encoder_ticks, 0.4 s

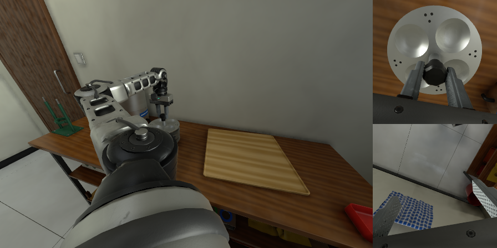R joints 3 143 23 79 -36 116 -168, 303 -354 514, 0 0 -100, 0 100 0, 110. L joints 85 118 -80 77 -89 96 -169, 135 694 178, 0 0 -100, -78 63 0, 32. Torso joints 407. Base. Head 72 31. Camera 68 85 484, 27 82 -51, 95 -31 0
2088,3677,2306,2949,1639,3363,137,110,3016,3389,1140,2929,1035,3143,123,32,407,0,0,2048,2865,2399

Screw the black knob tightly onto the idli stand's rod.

2087,3679,2307,2948,1640,3363,138,110,3018,3390,1129,2931,1036,3134,118,45,407,0,0,2048,2864,2399
